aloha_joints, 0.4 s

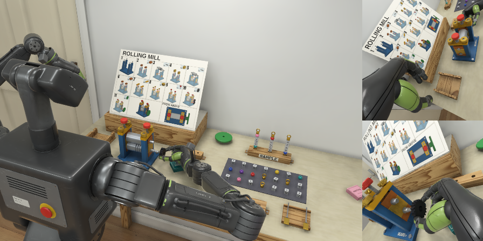R joints 38 68 -62 114 157 -7 -13, 458 -136 62, 3 96 -27, 100 -3 0, 21, tips 12 22 124, 15 71 125, 6 45 63, -10 43 56, -22 41 51. L joints 96 63 -60 101 102 -87 -2, 454 261 272, 0 0 -100, -71 70 0, 35, tips 15 -22 124, 24 -71 125, 6 -72 125, -10 -40 66, -21 -39 59. Torso joints 367. Base. Camera -484 -546 821, 81 29 -51, 35 -94 2
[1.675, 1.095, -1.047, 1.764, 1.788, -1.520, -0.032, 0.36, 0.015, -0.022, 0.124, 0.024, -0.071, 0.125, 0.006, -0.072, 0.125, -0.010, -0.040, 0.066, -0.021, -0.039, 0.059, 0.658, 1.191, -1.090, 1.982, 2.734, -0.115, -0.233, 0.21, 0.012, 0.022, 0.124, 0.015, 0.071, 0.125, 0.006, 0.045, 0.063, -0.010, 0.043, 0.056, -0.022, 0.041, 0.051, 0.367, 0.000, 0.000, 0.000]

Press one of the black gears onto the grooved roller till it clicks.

[1.675, 1.095, -1.047, 1.765, 1.787, -1.520, -0.032, 0.36, 0.015, -0.022, 0.124, 0.024, -0.072, 0.125, 0.006, -0.072, 0.125, -0.010, -0.040, 0.066, -0.021, -0.039, 0.059, 0.643, 1.183, -1.075, 1.984, 2.739, -0.108, -0.235, 0.06, 0.015, 0.038, 0.120, 0.017, 0.056, 0.121, 0.006, 0.044, 0.063, -0.010, 0.043, 0.056, -0.021, 0.041, 0.051, 0.367, 0.000, 0.000, 0.000]
